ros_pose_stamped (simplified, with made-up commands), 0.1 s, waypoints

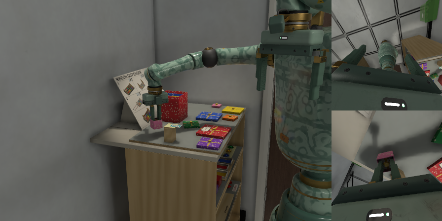R 602 -333 93, 0 -1 -100, -95 -32 0, 20. L 379 379 368, 1 0 -100, 50 -86 0, 110. Base. Camera 700 948 502, -11 -95 -28, -99 12 -3
right_pose: {position: {x: 0.6024, y: -0.3333, z: 0.0932}, orientation: {x: 0.813, y: -0.583, z: 0.003, w: 0.001}}
right_gripper: {position: 0.0200}
left_pose: {position: {x: 0.3788, y: 0.3788, z: 0.3677}, orientation: {x: -0.965, y: -0.260, z: -0.003, w: 0.001}}
left_gripper: {position: 0.1100}
base: {forward: 0.0000, left: 0.0000, turn_left: 0.000}

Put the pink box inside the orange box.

right_pose: {position: {x: 0.5956, y: -0.3466, z: 0.1086}, orientation: {x: 0.824, y: -0.567, z: 0.003, w: 0.001}}
right_gripper: {position: 0.0237}
left_pose: {position: {x: 0.3783, y: 0.3788, z: 0.3678}, orientation: {x: -0.966, y: -0.257, z: -0.001, w: 0.001}}
base: {forward: 0.0000, left: 0.0001, turn_left: 0.000}
